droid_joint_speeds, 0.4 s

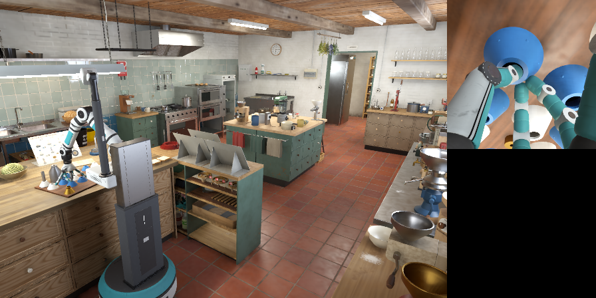R joints -19 39 107 0 34 29, 546 170 51, 0 0 -100, 98 -17 0, 9, tips 0 -12 147, 111 -36 131, 8 10 147, -8 11 147, -113 -36 129. Torso joints 795. Base. Camera -1758 1084 975, 59 -75 -30, -78 -62 0

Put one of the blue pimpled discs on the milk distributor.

[0.00, 0.00, 0.00, 0.00, 0.01, 0.00, 1.00, 0.000, 0.021, -0.012, -0.023, 0.008, 0.021, -0.012, -0.016, -0.010, 0.010, -0.016, -0.010, 0.019, 0.005, 0.017, 0.000, 0.000, 0.000, 0.000]
